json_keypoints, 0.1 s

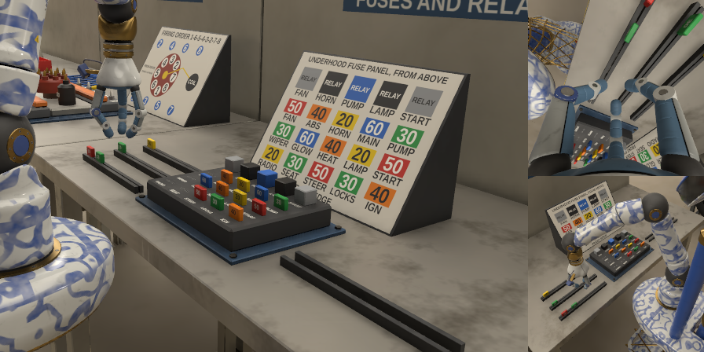R 369 287 980, -2 -1 -100, 100 -1 -2, 30, tips 0 -23 147, 20 12 146, -20 12 146. Base. Camera -113 -846 1258, 58 76 -29, 80 -60 3
{"arm": {"points": [371.8, 288.7, 1100.3, 344.0, 287.3, 980.9, 394.4, 286.9, 979.8], "thumb": [0.0, -23.1, 146.9], "index": [20.2, 11.6, 146.3], "middle": [-20.1, 11.6, 146.1]}, "base": [0.0, 0.0, 0.000]}

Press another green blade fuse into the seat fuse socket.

{"arm": {"points": [362.8, 336.0, 1094.4, 336.0, 335.5, 974.8, 386.4, 335.1, 974.1], "index": [19.4, 11.6, 146.5], "middle": [-19.8, 11.6, 146.1]}}
